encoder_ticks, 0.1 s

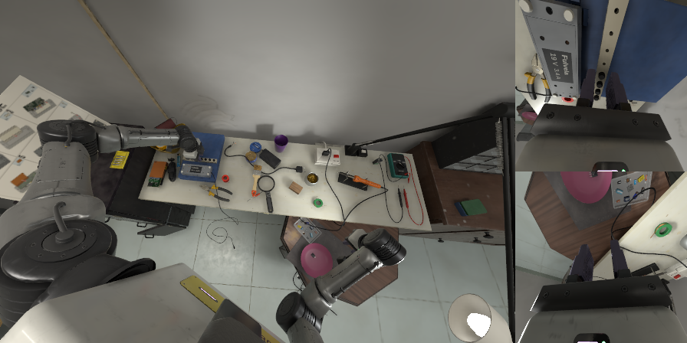R joints 3 -9 14 115 -11 -115 2, 384 -277 169, 0 0 -100, 34 94 0, 30. L joints 40 69 -83 87 71 -51 -40, 385 497 89, 0 0 -100, 90 43 0, 21. Torso joints 493. Base. Head 32 68. Camera 208 30 867, 32 20 -93, 53 -85 0
2084,1946,2213,3351,1928,738,2065,30,2506,2828,1108,3043,2855,1470,1595,21,493,0,0,2048,2413,2821

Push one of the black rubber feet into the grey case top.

2084,1946,2213,3351,1928,737,2065,30,2504,2823,1107,3036,2855,1472,1593,21,493,0,0,2048,2411,2820
